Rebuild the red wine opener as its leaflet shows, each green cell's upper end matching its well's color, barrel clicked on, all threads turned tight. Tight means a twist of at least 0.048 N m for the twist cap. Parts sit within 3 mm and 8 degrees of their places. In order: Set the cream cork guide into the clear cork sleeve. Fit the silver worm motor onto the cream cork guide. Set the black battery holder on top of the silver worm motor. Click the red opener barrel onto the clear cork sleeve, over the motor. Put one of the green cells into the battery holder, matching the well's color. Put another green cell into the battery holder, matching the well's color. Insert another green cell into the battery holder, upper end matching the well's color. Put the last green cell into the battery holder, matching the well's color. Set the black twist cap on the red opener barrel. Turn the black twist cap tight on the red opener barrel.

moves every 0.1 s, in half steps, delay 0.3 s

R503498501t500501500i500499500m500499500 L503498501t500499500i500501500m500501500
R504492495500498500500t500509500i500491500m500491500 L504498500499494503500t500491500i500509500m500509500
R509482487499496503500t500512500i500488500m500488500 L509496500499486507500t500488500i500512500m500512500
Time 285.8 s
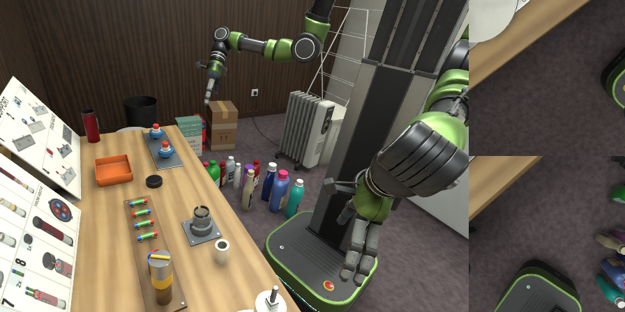C532 R481602527486599502513500599126t500425646i512574647m488574647e569541507 L560601335490599494525508596126t500575645i512426647m488426647e619527383

R518466464497488504500t500511500i500489500m500489500 L518486500498466514500t500489500i500511500m500511500
R528450436496482506500t500510499i500490499m500490499 L529472499498446523500t500489500i500511500m500511500
R540442410496476506500t500511500i500489500m500489500 L540452500499430530500t500489500i500511500m500511500
R548442391497472508500t500511500i500489500m500489500 L552430501500420531500t500489500i500511500m500511500
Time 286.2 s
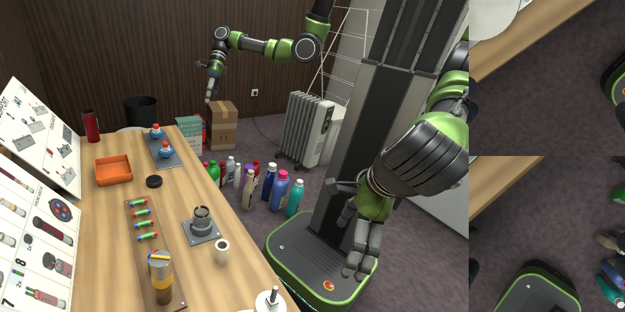C532 R481600526485599502512500599112t500435646i512564647m488564647e569541507 L560601335489599494520509598112t500565646i512436647m488436647e620528383

R552448382496470509500t500512500i500488500m500488500 L564410501500418531500t500489500i500511500m500511500
R552454377495470507500t500511500i500489500m500489500 L572396501500416531500t500494500i500503500m500503500
R552458377493470508500t500511500i500489500m500489500 L578394503495418534500t500492500i500506500m500506500
R551462375495470507500t500511500i500489500m500489500 L581398506489422535500t500497500i500503500m500503500
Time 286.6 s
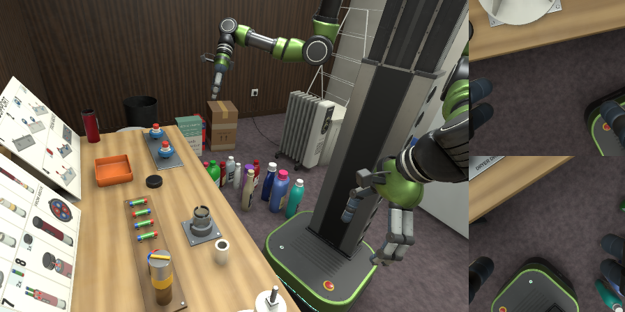C532 R487591510481598498497502600087t500447646i512551647m488551647e578542503 L567592334477596486478509597087t500553646i512449647m488449647e633536393

R553464374493470508500t500504500i500496500m500496500 L572414508485434532500t500497500i500504500m500504500
R553466374493470508500t500515497i500489498m500489498 L556434509486452525500t500494500i500505500m500505500
R553468374493470508500t500504499i500497499m500497499 L535458507490472516500t500483498i500513499m500513499
R550470374496470509500t500513497i500489498m500489498 L518480504496486509500t500495500i500504500m500504500
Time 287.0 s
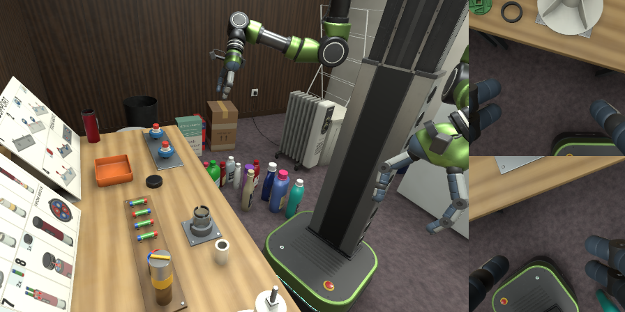C532 R496584488478597492480504598060t500461646i512538647m488538647e589542501 L580575334469590469435503576074t500545646i512454647m488454647e648541410

R552472373495470507500t500496501i500502501m500502501 Lt500505500i500498500m500498500
R551474371493470508500
R552474373493470508500
R552476373493470508500
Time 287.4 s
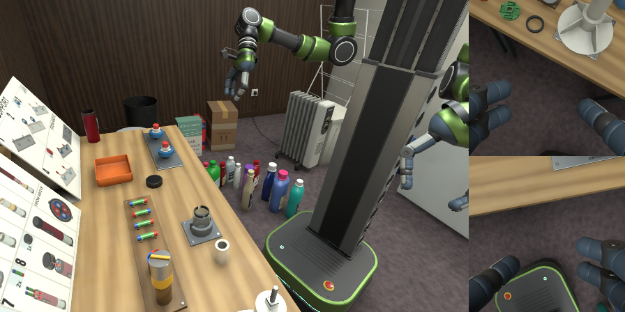C532 R505578467475596485462504593043t500471644i512530645m488530645e596541504 L585567335467585459422500563056t500536645i512462647m488462647e654542421

R552476373493470508500
R554476372493470508500
R551478371493470508500
R551480371495468507500
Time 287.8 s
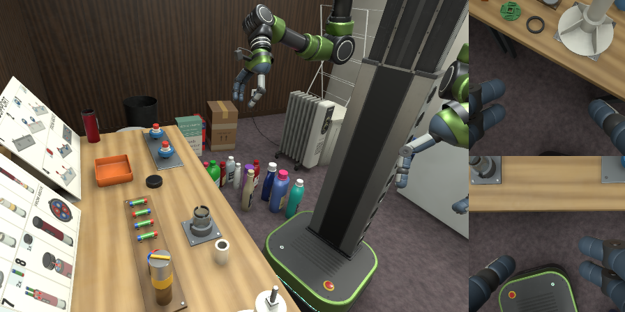C532 R514574444473594478446505584053t500465645i512534647m488534647e595541509 L585568335467585459422499563069t500544646i512458647m488458647e654542422

R551482371495468507500
R553484370495470507500
R553486370493470508500
R553488370493470508500
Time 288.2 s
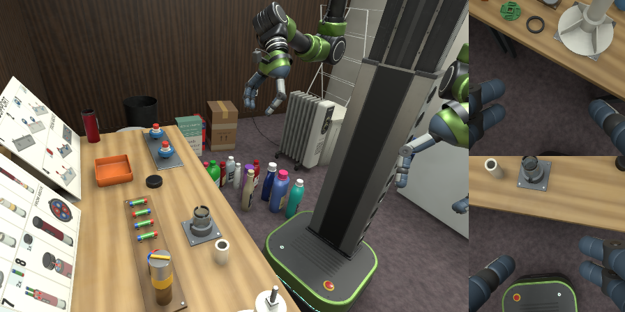C532 R523570422474592471432504573053t500465645i512535647m488535647e587541509 L585568335467585459422500563069t500544646i512457647m488457647e654542422

R550494374493470508500
R548502379495472507500 L501498502
R539510400496476506500
R528512427496482505500
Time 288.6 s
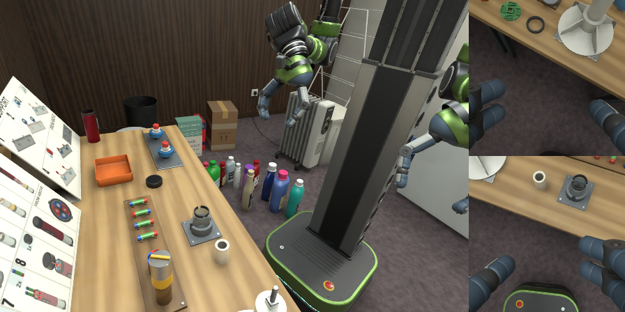C532 R531568402475590464421502562053t500465645i512535647m488535647e579542501 L585568335467585459422500563069t500544646i512457647m488457647e655542422

R515510459497488504500
hold
hold
hold
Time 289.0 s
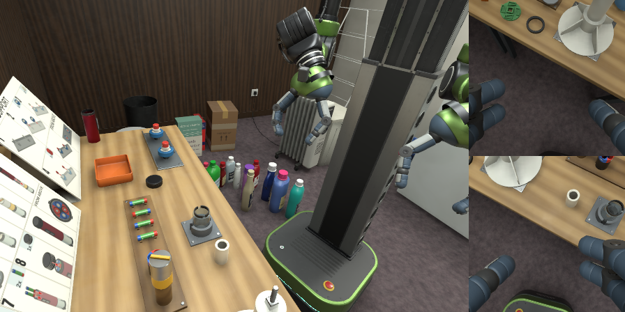C532 R538570382477588459413500548053t500465645i512535647m488535647e573541490 L585568335467585459422499563069t500544646i512457647m488457647e655542422

hold
R501500502
hold
hold
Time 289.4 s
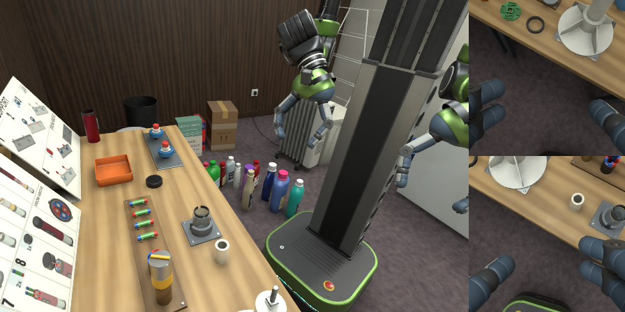C532 R538570381477588458412499547053t500465645i512535647m488535647e573541488 L585568335467585459422499563069t500544646i512457647m488457647e655542422

R502498504
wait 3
B501500500
B507499500
B518497500
B531495500
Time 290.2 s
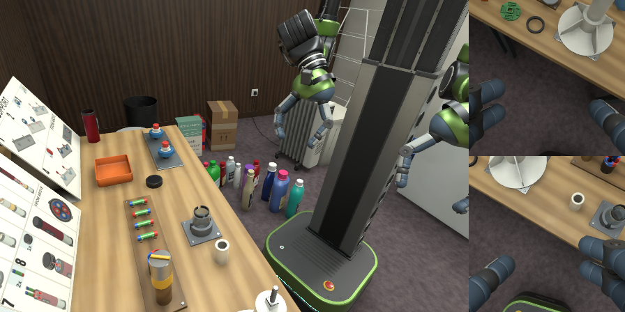C532 R539570381477588458412500547053t500465645i512535647m488535647e573541489 L585568335467585459422499563069t500544646i512457647m488457647e655542422

L492502497499500498500 B542493501
B549492501
B553492501
B554492500
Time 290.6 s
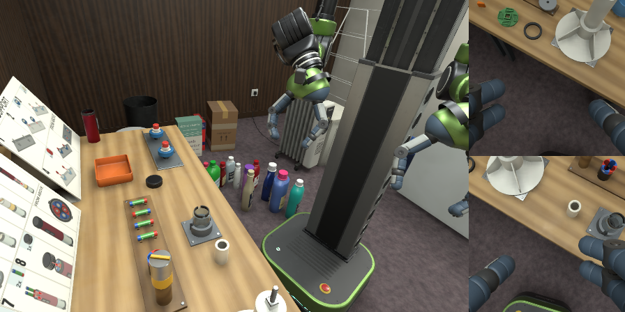C532 R533569377477587457412499547053t500465645i512535647m488535647e568541485 L580567331466585459422499563069t500544646i512457647m488457647e649542418

B551492500
L507496505 B544493500
B535494501
B524496500
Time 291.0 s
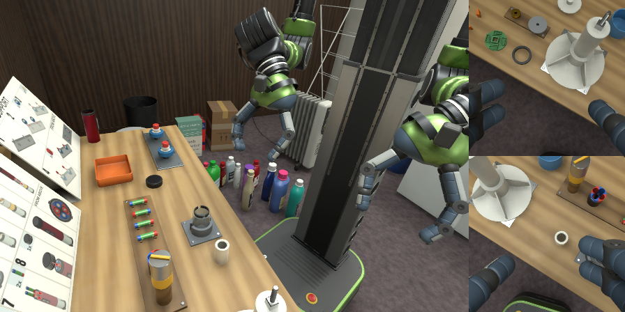C532 R512571364477588458412500547053t500465645i512535647m488535647e550541473 L559568318467585459422500563069t500544646i512457647m488457647e631542406

B512498500
hold
hold
hold
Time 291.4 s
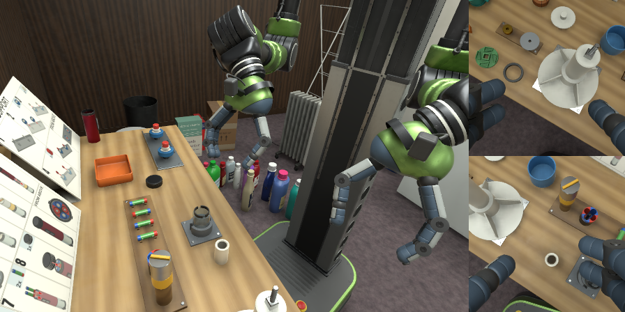C532 R501570356477588458412500547053t500465645i512535647m488535647e537541465 L548568310467585459422500563069t500544646i512457647m488457647e619542399

hold
hold
hold
hold
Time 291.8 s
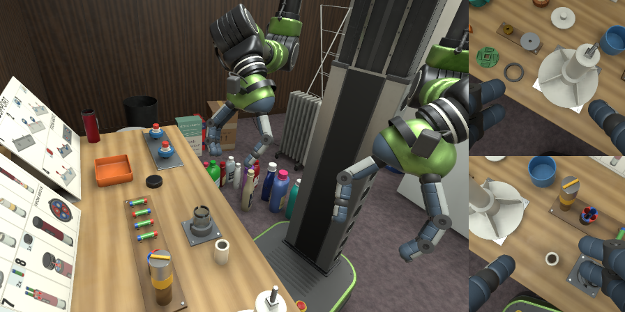C532 R503570357477588458412499547053t500465645i512535647m488535647e536541465 L550567311467585459422500562069t500544646i512457647m488457647e618542398

hold
hold
hold
hold
